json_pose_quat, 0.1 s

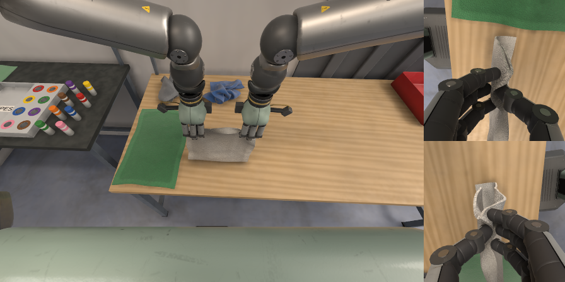R 458 -121 1029, 0 1 -100, -100 4 0, 3, tips 0 -11 145, 23 0 145, 0 9 147, -23 1 146. L 461 54 1029, 0 0 -100, 100 -5 0, 3, tips 0 10 144, 23 -2 145, 0 -11 147, -23 -1 146. Base. Head 0 57. Camera 125 0 1498, 54 0 -84, 0 -100 0
{"right": {"position": [0.458, -0.121, 1.029], "rotation": [0.005, -0.692, 0.722, 0.002], "gripper": 0.003, "thumb": [0.000, -0.011, 0.145], "index": [0.023, 0.000, 0.145], "middle": [0.000, 0.009, 0.147], "ring": [-0.023, 0.001, 0.146]}, "left": {"position": [0.461, 0.054, 1.029], "rotation": [0.001, -0.726, -0.688, 0.001], "gripper": 0.003, "thumb": [0.000, 0.010, 0.144], "index": [0.023, -0.002, 0.145], "middle": [0.000, -0.011, 0.147], "ring": [-0.023, -0.001, 0.146]}, "base": [0.000, 0.000, 0.000], "head": [0.000, 1.000]}

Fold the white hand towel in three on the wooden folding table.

{"right": {"position": [0.441, -0.121, 1.013], "rotation": [0.004, -0.692, 0.722, 0.002], "gripper": 0.000, "thumb": [0.000, 0.000, 0.141], "index": [0.023, -0.001, 0.144], "middle": [0.000, 0.002, 0.145], "ring": [-0.023, -0.004, 0.144]}, "left": {"position": [0.445, 0.055, 1.013], "gripper": 0.000, "thumb": [0.000, 0.000, 0.140], "index": [0.023, 0.001, 0.144], "middle": [0.000, -0.004, 0.144], "ring": [-0.023, 0.004, 0.144]}}
